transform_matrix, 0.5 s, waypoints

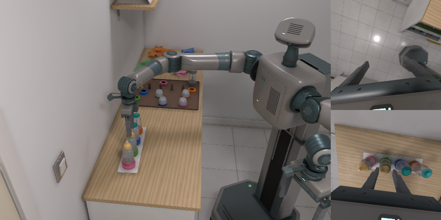R 770 -199 165, 0 0 -100, -45 -89 0, 50. L 406 548 291, 0 0 -100, 0 -100 0, 128. Base. Camera 1032 979 1111, -29 -77 -57, -94 35 1
right matrix: 0.892 -0.453 0.003 0.770 -0.453 -0.892 -0.002 -0.199 0.004 0.000 -1.000 0.165; gripper: 0.050
left matrix: 1.000 0.000 -0.003 0.406 0.000 -1.000 -0.002 0.548 -0.003 0.002 -1.000 0.291; gripper: 0.128
base: 0.000 0.000 0.000

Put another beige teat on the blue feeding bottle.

right matrix: 0.888 -0.459 0.003 0.721 -0.459 -0.888 -0.002 -0.309 0.004 0.001 -1.000 0.202
left matrix: 1.000 0.000 -0.001 0.406 0.000 -1.000 -0.001 0.548 -0.001 0.001 -1.000 0.291
